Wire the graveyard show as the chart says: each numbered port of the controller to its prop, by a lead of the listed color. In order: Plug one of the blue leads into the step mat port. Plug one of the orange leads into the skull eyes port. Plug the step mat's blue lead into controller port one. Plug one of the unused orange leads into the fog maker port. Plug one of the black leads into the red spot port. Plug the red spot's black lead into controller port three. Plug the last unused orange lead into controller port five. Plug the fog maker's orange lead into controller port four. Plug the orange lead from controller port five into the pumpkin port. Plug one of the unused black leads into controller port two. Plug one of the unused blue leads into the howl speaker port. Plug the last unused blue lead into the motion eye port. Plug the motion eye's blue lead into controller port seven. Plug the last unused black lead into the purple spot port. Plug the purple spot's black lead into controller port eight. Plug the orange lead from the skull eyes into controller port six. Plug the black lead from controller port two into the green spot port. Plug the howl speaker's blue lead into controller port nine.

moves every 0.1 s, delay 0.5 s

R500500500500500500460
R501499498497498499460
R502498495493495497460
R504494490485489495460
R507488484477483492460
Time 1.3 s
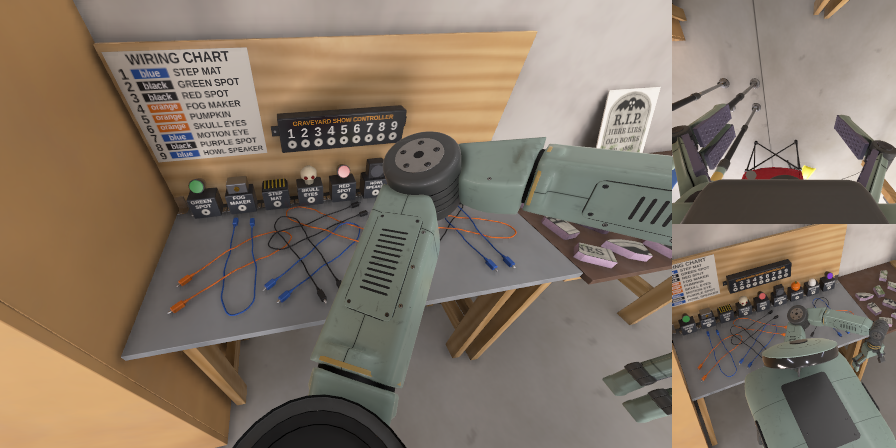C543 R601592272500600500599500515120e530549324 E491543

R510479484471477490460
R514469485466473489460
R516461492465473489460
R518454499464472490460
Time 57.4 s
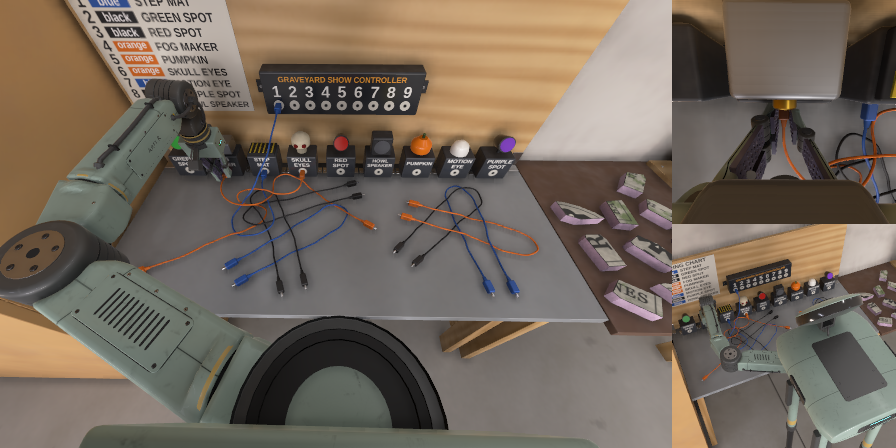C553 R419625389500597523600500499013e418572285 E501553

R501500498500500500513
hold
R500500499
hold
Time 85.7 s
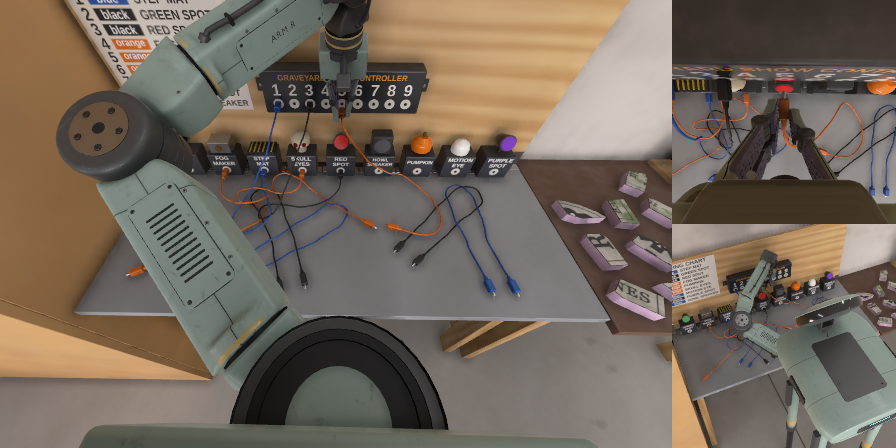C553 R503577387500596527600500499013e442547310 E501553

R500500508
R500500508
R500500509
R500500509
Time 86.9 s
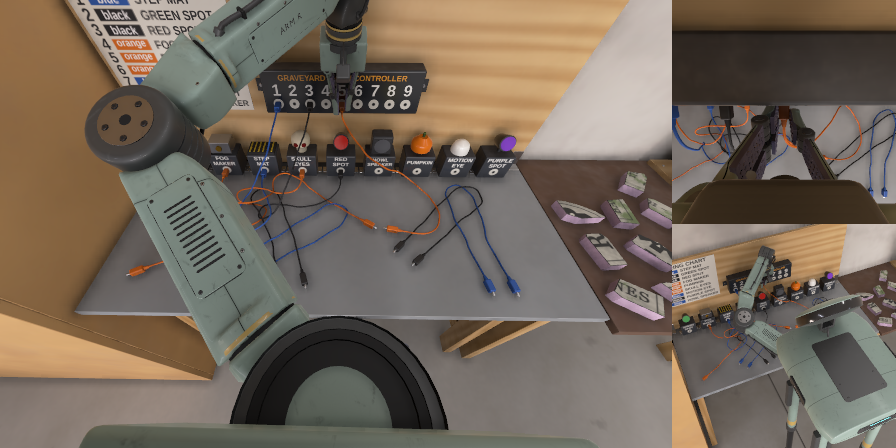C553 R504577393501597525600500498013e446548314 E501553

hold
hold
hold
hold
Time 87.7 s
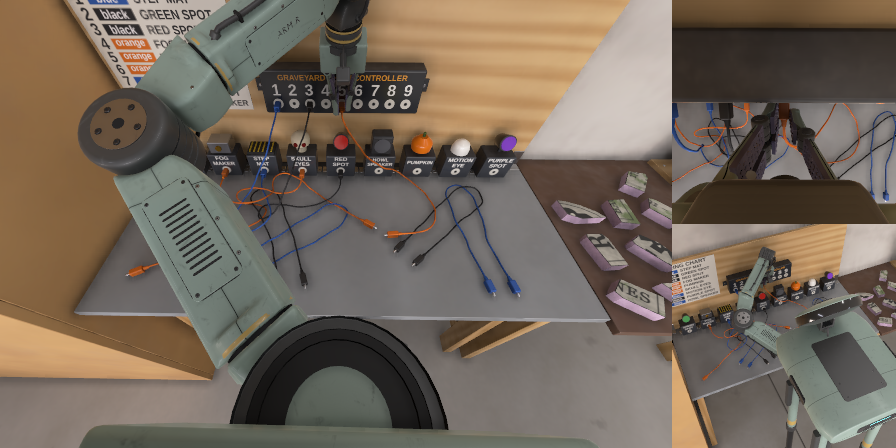C553 R504577392501596528600500498013e445548313 E501553

hold
hold
hold
R500500499500500500513
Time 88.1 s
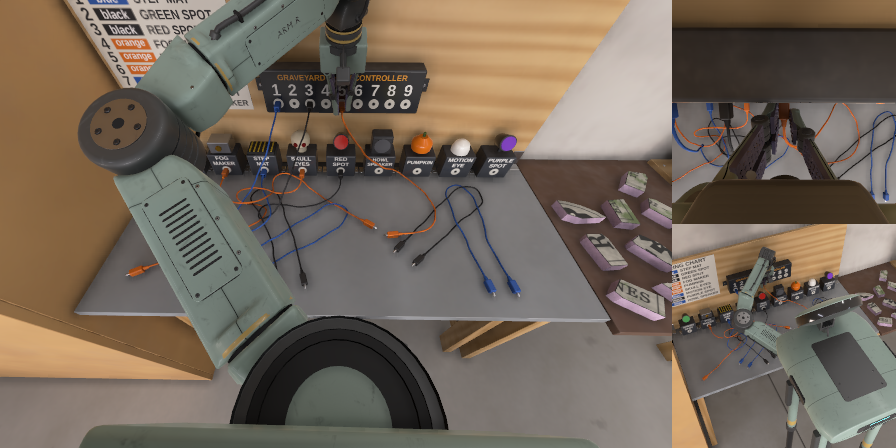C553 R504577393501596528600500498013e445548313 E501553

hold
hold
hold
hold
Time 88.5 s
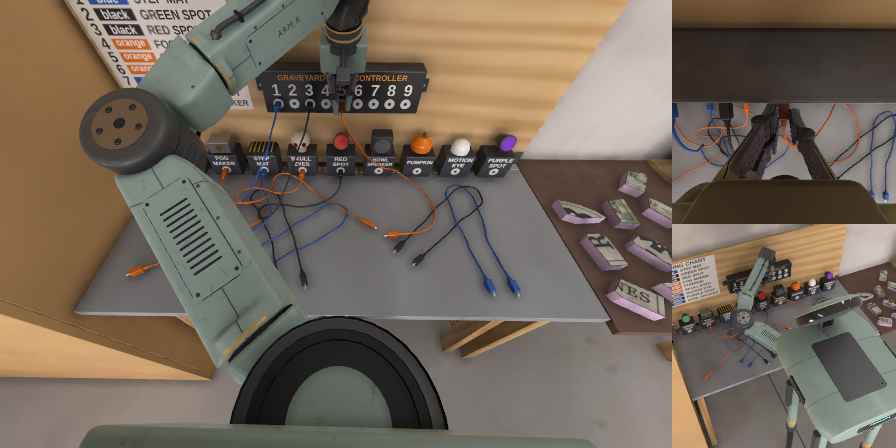C553 R504577393501596528600500498013e445548313 E501553

R500495497
R500488491499500500500
R500485476499503500500
R500487458500508500500e480496480
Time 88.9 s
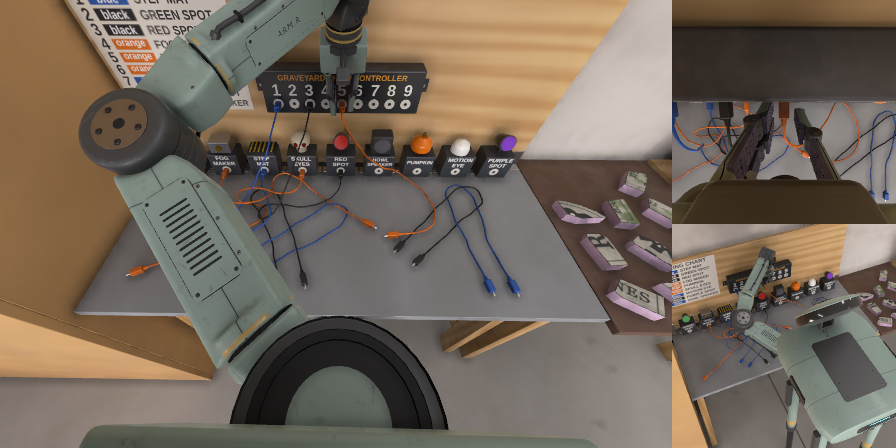C553 R504577392501596528600500498026e445548313 E501553

R502497452500519500500e475505478
R507508454499532500500e476518483
R512517460498540500500e481528491
R515521468498543500500e487531497
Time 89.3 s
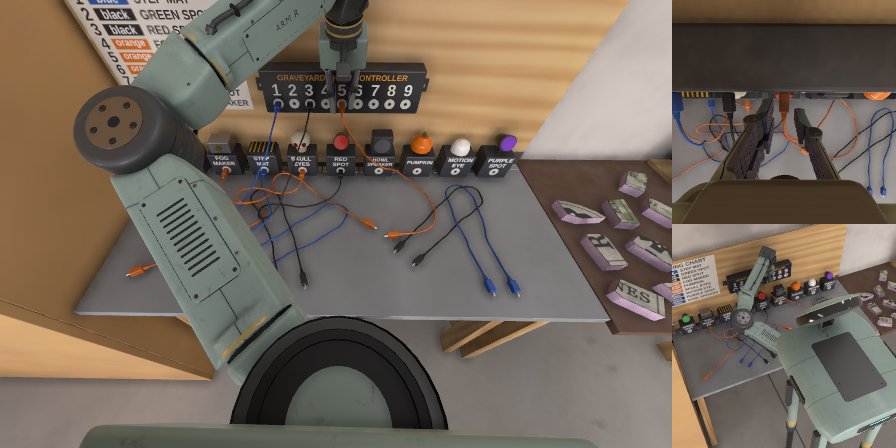C553 R504573387501596527600500496026e443546311 E501553

R517524472499545500500e492534502
R517525476499545500500e496530504
R515527479499545500500e497519501
R514529481498544500500e499519503
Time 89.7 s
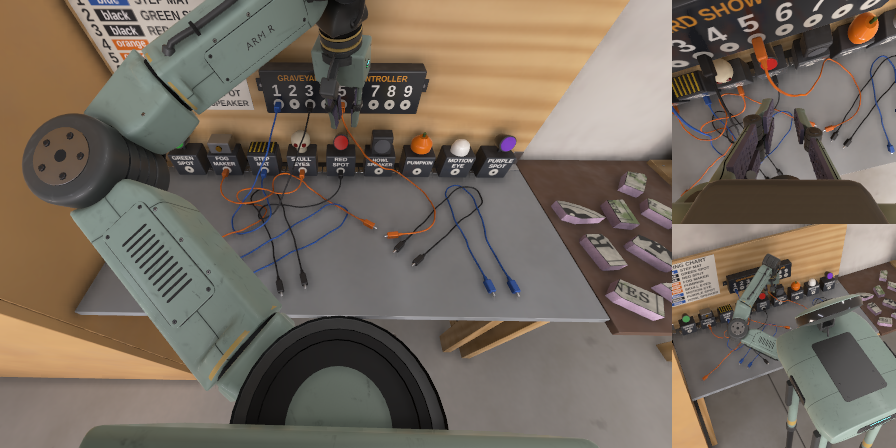C553 R506575368511596525590500457026e433553303 E501553

R511530484499543500500e504527509
R510534486499544500500e506527510
R508537489499542500500e504514506
R505539492500540500500e505514506
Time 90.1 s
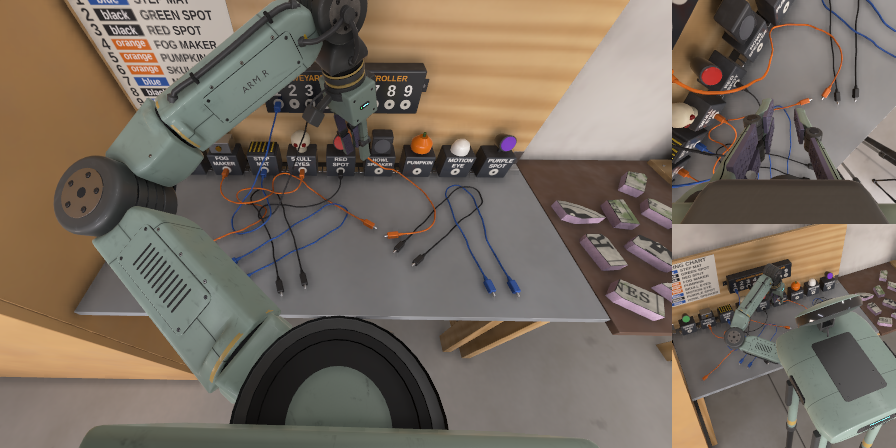C553 R513586357524596512543500410026e431564304 E501553

R503538495500535500500
R501535497500527500500
R500527499501516500500
R500519499501506500500e500509499
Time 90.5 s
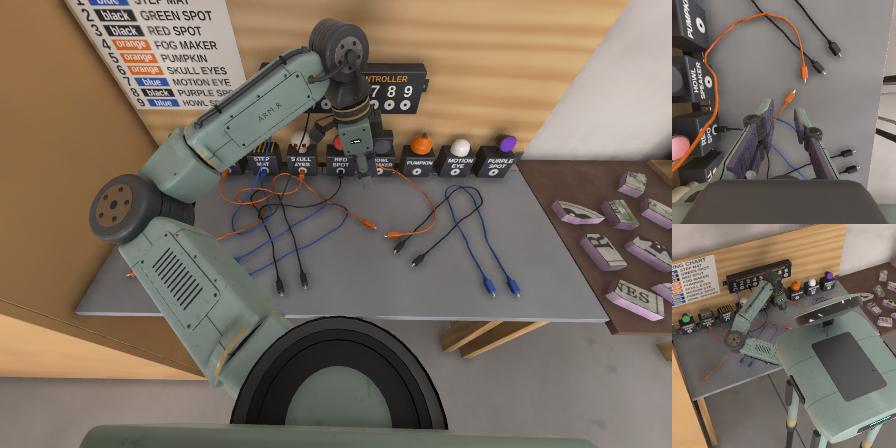C553 R517600351526596494481499402026e432574307 E501553

R500509500500501500500
hold
hold
R500500500
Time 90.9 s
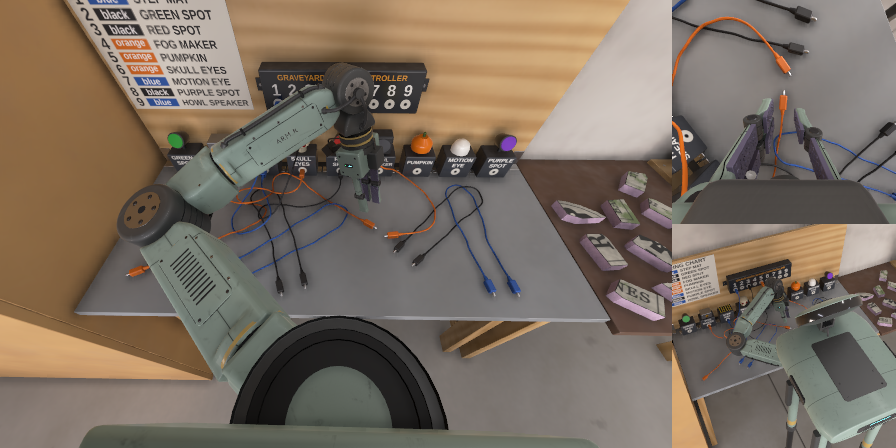C553 R518615350521596485444499417026e435583309 E501553

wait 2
R501509501
R503517502501501500500
R503521501
R501520500
